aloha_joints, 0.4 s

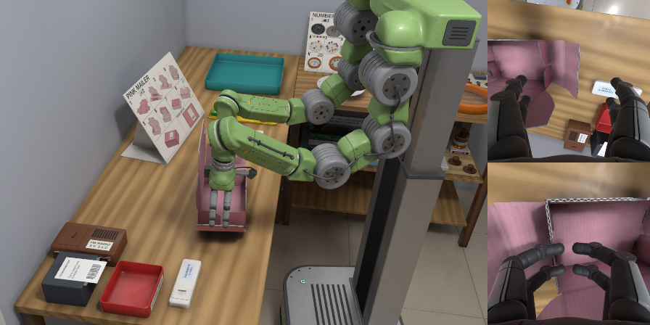R joints -11 -10 43 70 149 121 63, 479 -68 62, 4 20 -98, 2 98 20, 10, tips 19 -13 130, 18 13 131, -18 13 131, -18 -13 131. L joints 10 -10 56 74 115 165 8, 483 227 179, 5 -15 -99, 4 99 -15, 126, tips 18 73 146, 18 -73 147, -18 -73 147, -18 73 147. Torso joints 756. Base. Camera 454 1321 1070, -2 -82 -57, -100 1 3
[0.166, -0.181, 0.981, 1.293, 2.003, 2.878, 0.145, 1.00, 0.018, 0.073, 0.146, 0.018, -0.073, 0.147, -0.018, -0.073, 0.147, -0.018, 0.073, 0.147, -0.199, -0.174, 0.748, 1.219, 2.604, 2.116, 1.104, 0.08, 0.019, -0.013, 0.130, 0.018, 0.013, 0.131, -0.018, 0.013, 0.131, -0.018, -0.013, 0.131, 0.756, 0.000, 0.000, 0.000]

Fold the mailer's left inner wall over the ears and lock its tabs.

[0.212, -0.182, 1.014, 1.242, 2.055, 2.810, 0.153, 0.78, 0.018, 0.057, 0.147, 0.018, -0.054, 0.147, -0.018, -0.055, 0.147, -0.018, 0.054, 0.147, -0.189, -0.149, 0.697, 1.217, 2.630, 2.100, 1.099, 0.11, 0.019, -0.017, 0.134, 0.018, 0.013, 0.130, -0.018, 0.013, 0.131, -0.018, -0.025, 0.138, 0.755, 0.000, 0.000, 0.000]
